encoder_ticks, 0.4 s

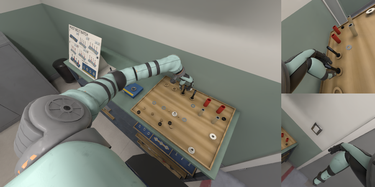R joints 104 99 -51 106 140 -117 75, 406 -352 507, 0 0 -100, 100 0 0, 81, tips 13 -10 103, 18 89 104, 3 90 105. L joints 53 39 -41 72 92 -68 -7, 594 166 59, 0 0 -100, -61 79 0, 21, tips 13 -23 105, 20 -56 105, 6 -56 105. Torso joints 279. Base. Head 40 47. Camera 99 51 582, 45 44 -77, 64 -76 -6
3228,3176,1467,3249,3639,715,2899,81,13,-10,103,18,89,104,3,90,105,2653,2496,1581,2862,3095,1276,1971,21,13,-23,105,20,-56,105,6,-56,105,279,0,0,2048,2505,2582

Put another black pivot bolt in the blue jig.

3228,3177,1467,3249,3639,715,2899,81,13,-10,103,18,89,104,3,90,105,2651,2496,1580,2863,3092,1278,1970,10,13,-29,105,20,-51,105,6,-51,105,279,0,0,2048,2505,2582
